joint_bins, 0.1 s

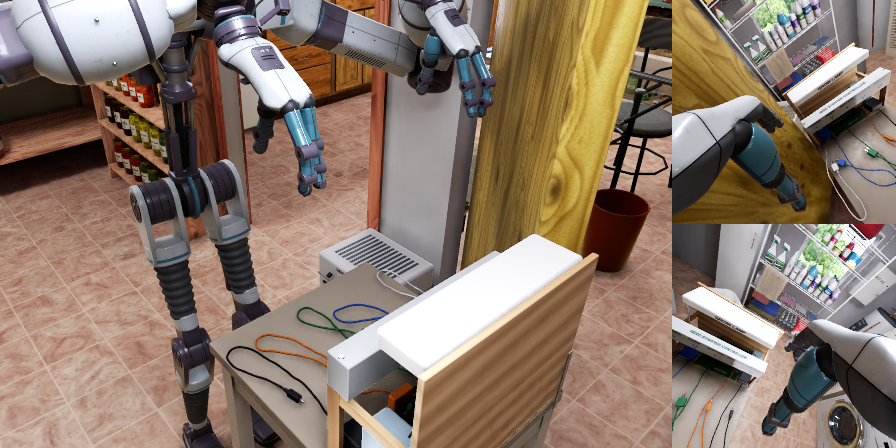R joints 101 46 -78 123 65 -92 74, 594 -95 506, 0 0 -100, 100 0 0, 119, tips 21 -14 152, 30 130 154, 6 130 155. L joints 41 58 -5 135 61 -106 42, 499 335 481, 0 0 -100, -100 0 0, 119, tips 21 13 152, 30 -130 154, 6 -130 154. Torso joints 568. Camera 1244 -489 873, -68 51 -53, 60 80 0

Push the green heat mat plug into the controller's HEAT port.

128 128 128 128 128 128 128 255 128 128 128 127 128 128 128 126 128 128 128 128 128 128 128 128 255 128 128 128 128 128 128 128 128 128 128
